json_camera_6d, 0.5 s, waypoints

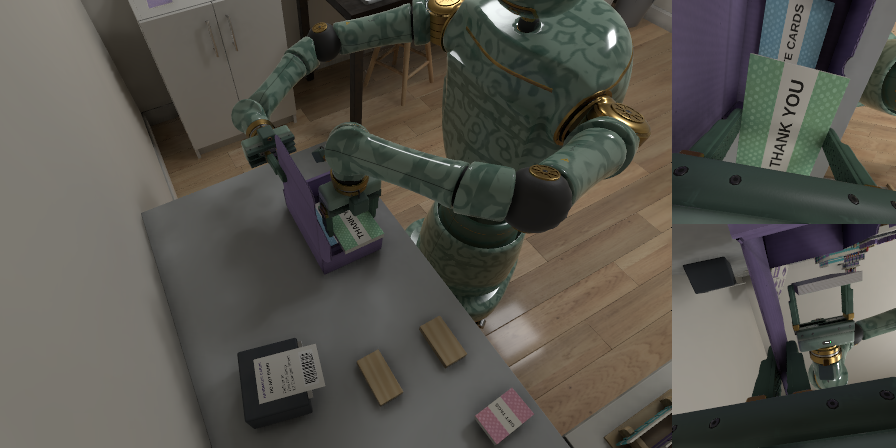R -105 -106 858, 47 71 -52, 88 -40 26, 8. L 31 -7 839, 4 57 82, 89 -40 23, 88. Base. Camera 799, -3 -57 -82
{"right": {"position": [-0.105, -0.106, 0.858], "rotation": [0.024, 0.576, 0.817, 0.880, -0.400, 0.255], "gripper": 0.008}, "left": {"position": [0.031, -0.007, 0.839], "rotation": [-0.458, -0.722, 0.519, 0.888, -0.399, 0.229], "gripper": 0.088}, "base": [0.000, 0.000, 0.000]}

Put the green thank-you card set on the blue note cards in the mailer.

{"right": {"position": [-0.105, -0.106, 0.858], "rotation": [0.026, 0.575, 0.818, 0.880, -0.401, 0.254], "gripper": 0.000}, "left": {"position": [-0.009, -0.050, 0.893], "rotation": [-0.457, -0.725, 0.515, 0.889, -0.395, 0.233], "gripper": 0.084}, "base": [0.000, 0.000, 0.000]}
